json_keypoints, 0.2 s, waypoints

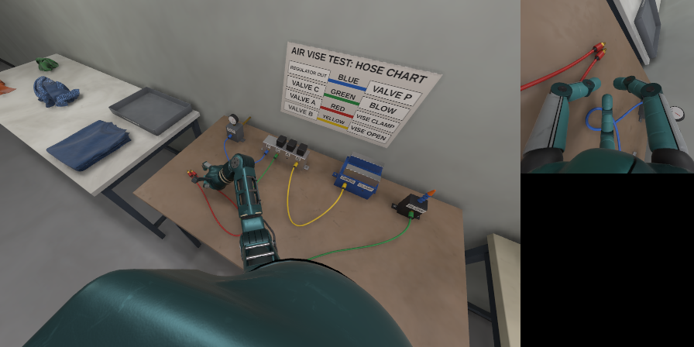R 401 477 70, 22 81 -55, 91 4 42, 23, tips 0 -20 153, 17 10 152, -17 10 153. Base. Camera 94 38 711, 52 30 -80, 51 -86 0
{"arm": {"points": [373.6, 380.1, 135.9, 381.0, 475.9, 60.9, 420.1, 477.5, 79.2], "thumb": [0.0, -20.0, 152.6], "index": [17.2, 9.9, 152.3], "middle": [-17.1, 9.9, 152.7]}, "base": [0.0, 0.0, 0.000]}

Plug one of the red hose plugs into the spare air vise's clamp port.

{"arm": {"points": [368.7, 423.8, 108.5, 368.1, 519.8, 33.4, 407.1, 524.5, 51.6], "thumb": [0.0, -20.0, 152.5], "index": [16.2, 10.0, 152.7], "middle": [-17.4, 9.8, 152.7]}, "base": [0.4, 0.0, 0.001]}
